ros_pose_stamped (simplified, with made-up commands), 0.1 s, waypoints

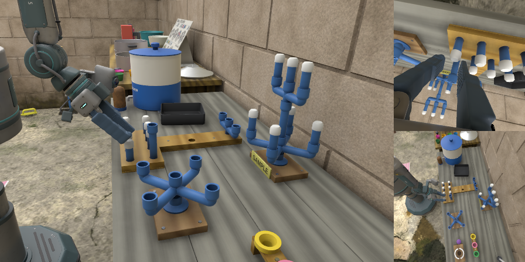R 370 -442 98, 58 -33 -74, 50 87 0, 32. Camera 100 -1097 401, 56 73 -40, 80 -60 2
pose: {position: {x: 0.3697, y: -0.4425, z: 0.0982}, orientation: {x: 0.242, y: 0.902, z: -0.092, w: 0.347}}
gripper: {position: 0.0317}

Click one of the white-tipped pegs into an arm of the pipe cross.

pose: {position: {x: 0.3761, y: -0.4461, z: 0.0766}, orientation: {x: 0.239, y: 0.902, z: -0.094, w: 0.348}}
